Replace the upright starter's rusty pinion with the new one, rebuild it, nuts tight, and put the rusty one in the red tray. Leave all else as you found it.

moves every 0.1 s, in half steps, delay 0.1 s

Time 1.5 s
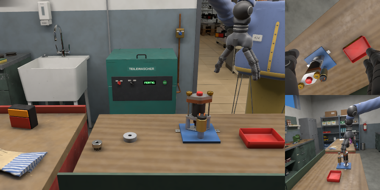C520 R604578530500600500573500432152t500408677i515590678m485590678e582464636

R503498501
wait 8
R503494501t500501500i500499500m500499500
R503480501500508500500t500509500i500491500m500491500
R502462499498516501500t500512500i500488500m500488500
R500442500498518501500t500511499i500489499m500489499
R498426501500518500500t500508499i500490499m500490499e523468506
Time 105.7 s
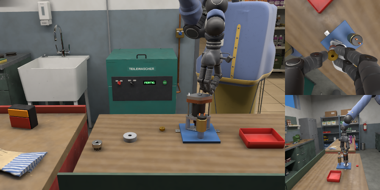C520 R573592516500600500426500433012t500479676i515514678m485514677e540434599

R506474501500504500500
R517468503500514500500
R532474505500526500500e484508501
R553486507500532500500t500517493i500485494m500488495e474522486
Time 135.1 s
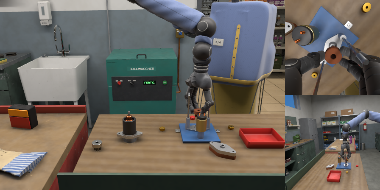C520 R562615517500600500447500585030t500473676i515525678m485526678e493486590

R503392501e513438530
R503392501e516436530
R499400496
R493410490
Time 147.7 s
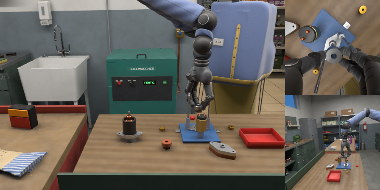C520 R562612517500600500447500585030t500474676i515527678m485527678e494482591

R503516501
hold
R503496501
hold
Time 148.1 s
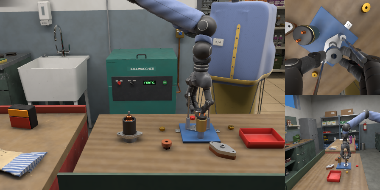C520 R562616517500600500447500585030t500474676i515527678m485527678e493487590

hold
hold
hold
R501498502
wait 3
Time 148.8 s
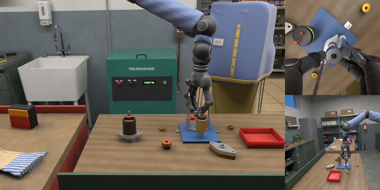C520 R561616517500600500447500585030t500474676i515527678m485527678e493487590

R506500498
R507504496
R505508497
R503510501
R504510502
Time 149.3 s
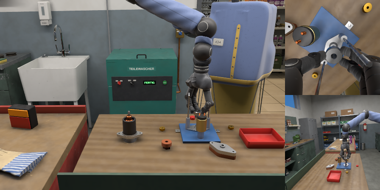C520 R562617516500600500447500585030t500474676i515527678m485527678e493488589

R504508502
R503504501
hold
hold
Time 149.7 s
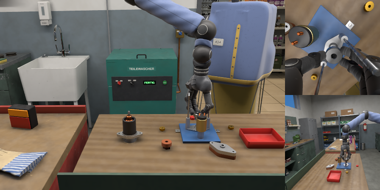C520 R562620516500600500447500585030t500474676i515527678m485527678e493489588

hold
R503512501
R503526501
R503532501
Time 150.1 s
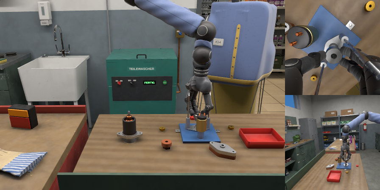C520 R562622516500600500447500585030t500474676i515527678m485527678e493490588

R503526501
R503520501
R503512501
R503504501
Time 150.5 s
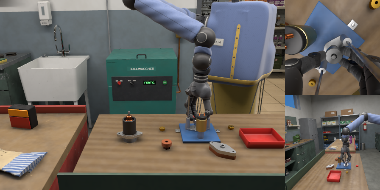C520 R562627516500600500447500585030t500474676i515527678m485527678e492494586

hold
hold
Rt500511496i500490497m500490497
Rt500499500i500499500m500499500
Rt500499500i500501500m500501500
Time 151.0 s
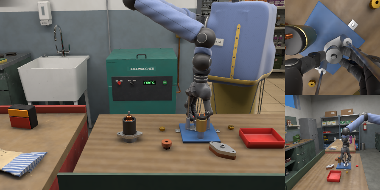C520 R562628516500600500447500585031t500474676i515527678m485527678e492495586

Rt500498500i500503500m500503500
Rt500497500i500504500m500504500
Rt500492500i500508500m500508500
Rt500491500
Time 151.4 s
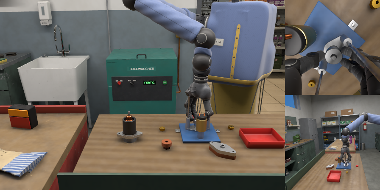C520 R562628516500600500447500585036t500471676i515529678m485530678e492495586

hold
R503496501t500497500
R503482501t500491500i500509500m500509500
R503464501t500486500i500514500m500514500
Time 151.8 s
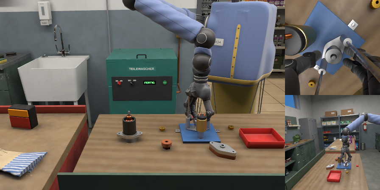C520 R562628516500600500447500585052t500462676i515536678m485537678e492495586

R504438502i500513500e504462517
R504418502e506448523
R503402501e506442527
R503398501e507444529
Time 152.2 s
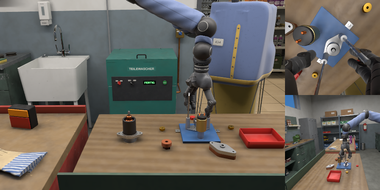C520 R562614516500600499447501585078t500449676i515550678m485550678e493487589

R503400501e509446528
R503406501
R500422500
R496436498
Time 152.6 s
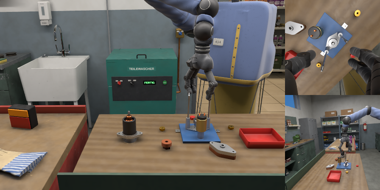C520 R562594516500600499448501585079t500448676i515550678m485550678e495475596

R475450495
R450460490
R425472485
R408482485e478496532
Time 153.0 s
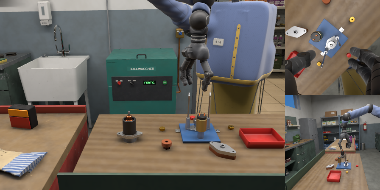C520 R554585514500600500447500585079t500448676i515550678m485550678e494470601

R400492483
R400498483
R401504482
R398508482
